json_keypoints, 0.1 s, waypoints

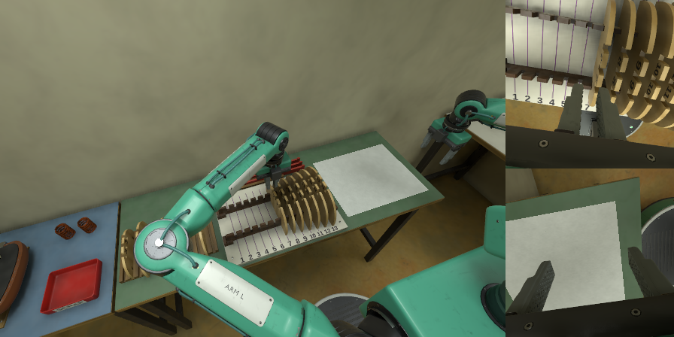R 493 -412 980, 0 0 -100, -100 1 0, 82. L 551 214 1005, 0 0 -100, -1 -100 0, 16. Base. Camera 106 392 1646, 63 -17 -76, -31 -95 -5
{"right": {"points": [493.3, -411.9, 1100.0, 543.8, -412.3, 979.8, 441.8, -411.3, 980.2]}, "left": {"points": [552.0, 214.8, 1124.7, 551.2, 196.5, 1004.8, 551.7, 232.2, 1004.6]}, "base": [0.0, 0.0, 0.000]}

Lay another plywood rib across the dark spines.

{"right": {"points": [493.5, -411.7, 1100.2, 544.0, -412.2, 980.0, 442.0, -411.2, 980.4]}, "left": {"points": [552.9, 267.0, 1137.9, 553.3, 248.6, 1017.9, 553.6, 285.2, 1017.9]}, "base": [-0.1, -0.3, 0.000]}
